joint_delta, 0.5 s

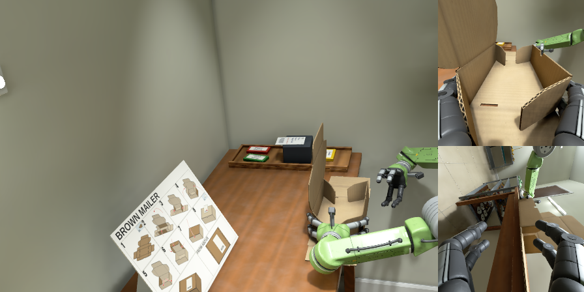R joints 43 -20 55 37 134 -146 -46, 409 -195 763, 30 95 -11, 17 6 98, 82, tips 18 -49 147, 18 50 146, -18 49 146, -18 -49 146. L joints 18 14 31 37 123 -131 36, 546 97 808, 2 -98 -21, -100 -2 0, 126, tips 18 86 137, 18 -84 141, -18 -82 140, -18 86 138. Torso joints 611. Base. Camera 374 1415 1638, 34 -86 -38, -94 -32 -12

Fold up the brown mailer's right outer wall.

R451715253421412643223499t500500500i500500500m500500500r500500500 L500501499499501499500500t500500499i500503501m500511505r500487506 B500500500
